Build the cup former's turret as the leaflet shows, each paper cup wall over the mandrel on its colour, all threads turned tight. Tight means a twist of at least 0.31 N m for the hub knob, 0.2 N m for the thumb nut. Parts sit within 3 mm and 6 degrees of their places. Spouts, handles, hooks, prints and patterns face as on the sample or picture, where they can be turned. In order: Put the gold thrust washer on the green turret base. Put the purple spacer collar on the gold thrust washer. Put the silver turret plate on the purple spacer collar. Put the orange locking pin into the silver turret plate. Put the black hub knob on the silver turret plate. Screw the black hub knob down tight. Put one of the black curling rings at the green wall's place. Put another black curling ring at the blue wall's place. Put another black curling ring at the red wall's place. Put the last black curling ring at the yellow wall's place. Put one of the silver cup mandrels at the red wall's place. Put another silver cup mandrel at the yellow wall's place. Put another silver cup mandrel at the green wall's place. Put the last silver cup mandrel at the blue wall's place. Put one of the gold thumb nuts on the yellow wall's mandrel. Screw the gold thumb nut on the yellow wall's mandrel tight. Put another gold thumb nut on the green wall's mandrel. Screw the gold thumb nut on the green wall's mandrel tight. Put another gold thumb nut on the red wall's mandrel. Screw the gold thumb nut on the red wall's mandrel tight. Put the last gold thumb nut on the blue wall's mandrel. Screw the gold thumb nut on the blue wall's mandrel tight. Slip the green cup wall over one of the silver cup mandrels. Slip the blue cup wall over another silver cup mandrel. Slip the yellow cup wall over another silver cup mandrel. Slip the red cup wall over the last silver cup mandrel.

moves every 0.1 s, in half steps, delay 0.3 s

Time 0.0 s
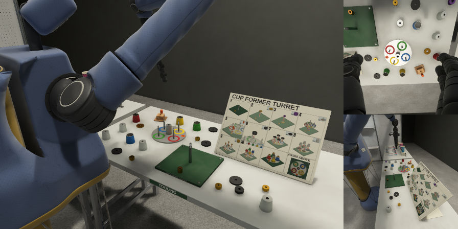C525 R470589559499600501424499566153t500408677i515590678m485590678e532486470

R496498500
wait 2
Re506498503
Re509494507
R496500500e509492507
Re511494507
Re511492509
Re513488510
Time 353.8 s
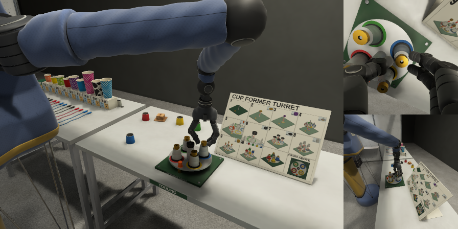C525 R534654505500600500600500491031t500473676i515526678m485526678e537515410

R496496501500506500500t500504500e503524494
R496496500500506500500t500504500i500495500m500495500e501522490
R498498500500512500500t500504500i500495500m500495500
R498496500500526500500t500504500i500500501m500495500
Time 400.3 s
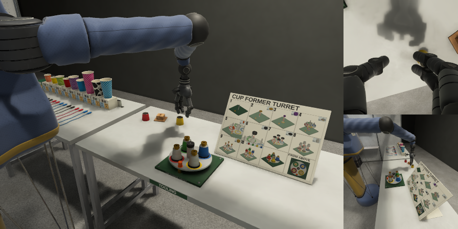C525 R514657597499600499448500586049t500464677i515535678m485535678e516528494

R489518537
R494514517
R497506506
hold
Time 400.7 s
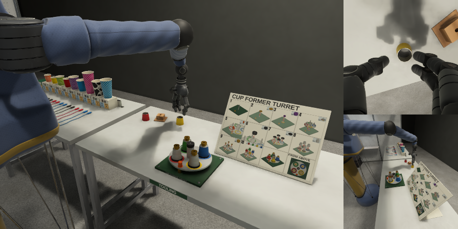C525 R510661613499600499448500586049t500464677i515535678m485535678e503534511

hold
hold
R496504498500500498500
R494514497
R494530497e486524514
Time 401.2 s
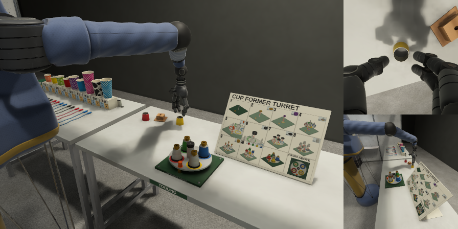C525 R510663614499600500448500586049t500464677i515535678m485535678e500536513

R494540497e484530516
R494540497e482530512
R496530498e487530510
R496518498e489524509
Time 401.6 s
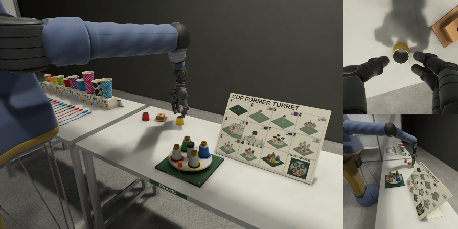C525 R509667614500600500448500585049t500464677i515535678m485535678e500538514

R496510498
hold
hold
hold
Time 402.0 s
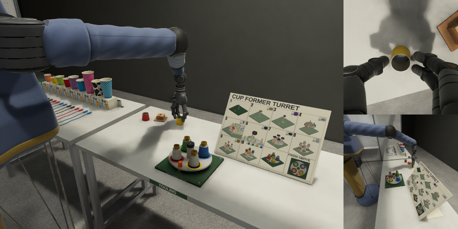C525 R509674614500600500448500586049t500464677i515535678m485535678e498543515

Rt500505500i500494500m500494500
hold
Rt500505500i500494500
Rt500505500i500494500m500494500
Rt500501500i500499500m500495500
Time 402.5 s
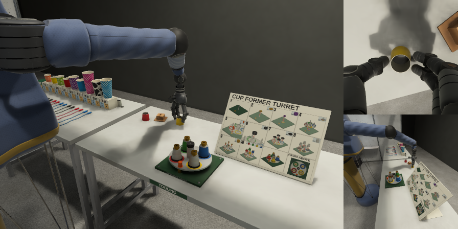C525 R509675614500600500448500586047t500465677i515534678m485534678e498543515

Rt500501500i500498500m500499500
Rt500503499i500498499
Rt500503499m500500499
R499492496m500499499
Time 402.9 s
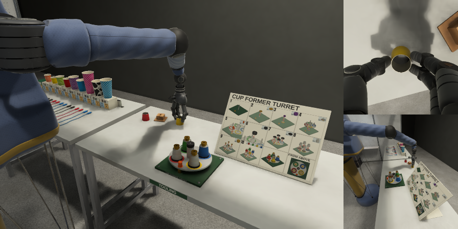C525 R509675614500600500448500586038t500469677i515529679m485528679e498543515

R499484492500502498500
R499474476500506498500
R500464456500510500500
R504458434500516500500
